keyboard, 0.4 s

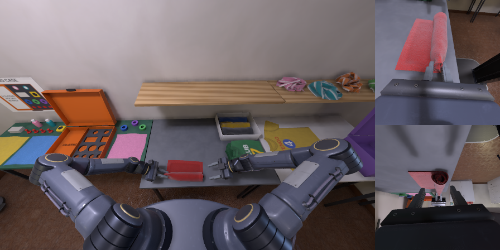R 144 761 299, -76 65 3, 2 7 -100, 63. L -139 809 299, 80 60 -3, -3 0 -100, 19. Base. Head 0 48. Camera 843, 0 74 67, 100 0 0

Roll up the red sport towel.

R> a4 r1 s1 i33 q28 l1 z5 L> x2
